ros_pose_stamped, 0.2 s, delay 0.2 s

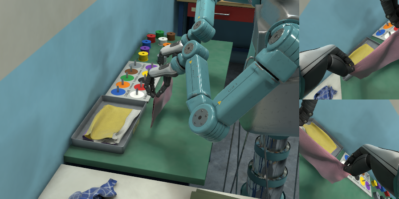R 425 -164 168, 14 -4 -99, 99 -5 14, 0, tips 15 38 123, 20 52 125, 4 50 124. L 434 26 168, 14 0 -99, -99 5 -14, 0, tips 16 -39 123, 21 -53 126, 4 -54 124. Base. Camera 231 1371 917, 14 -86 -49, -98 -18 2
right_pose: {position: {x: 0.4247, y: -0.1638, z: 0.1676}, orientation: {x: 0.724, y: 0.686, z: 0.036, w: 0.060}}
right_gripper: {position: 0.0000}
right_thumb: {thumb_x: 0.0154, thumb_y: 0.0381, thumb_z: 0.1232}
right_index: {index_x: 0.0203, index_y: 0.0525, index_z: 0.1252}
right_middle: {middle_x: 0.0035, middle_y: 0.0499, middle_z: 0.1245}
left_pose: {position: {x: 0.4344, y: 0.0256, z: 0.1680}, orientation: {x: -0.688, y: 0.723, z: -0.050, w: 0.050}}
left_gripper: {position: 0.0000}
left_thumb: {thumb_x: 0.0157, thumb_y: -0.0391, thumb_z: 0.1230}
left_index: {index_x: 0.0207, index_y: -0.0534, index_z: 0.1257}
left_middle: {middle_x: 0.0044, middle_y: -0.0536, middle_z: 0.1237}
base: {forward: 0.0000, left: 0.0000, turn_left: 0.000}

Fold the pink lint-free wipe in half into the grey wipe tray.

right_pose: {position: {x: 0.4246, y: -0.1640, z: 0.1676}, orientation: {x: 0.725, y: 0.686, z: 0.037, w: 0.060}}
right_gripper: {position: 0.0006}
right_thumb: {thumb_x: 0.0171, thumb_y: 0.0522, thumb_z: 0.1181}
right_index: {index_x: 0.0200, index_y: 0.0426, index_z: 0.1208}
right_middle: {middle_x: 0.0041, middle_y: 0.0455, middle_z: 0.1221}
left_pose: {position: {x: 0.4343, y: 0.0255, z: 0.1680}, orientation: {x: -0.687, y: 0.723, z: -0.050, w: 0.050}}
left_thumb: {thumb_x: 0.0166, thumb_y: -0.0516, thumb_z: 0.1184}
left_index: {index_x: 0.0197, index_y: -0.0410, index_z: 0.1205}
left_middle: {middle_x: 0.0045, middle_y: -0.0510, middle_z: 0.1226}
base: {forward: 0.0000, left: -0.0002, turn_left: 0.000}
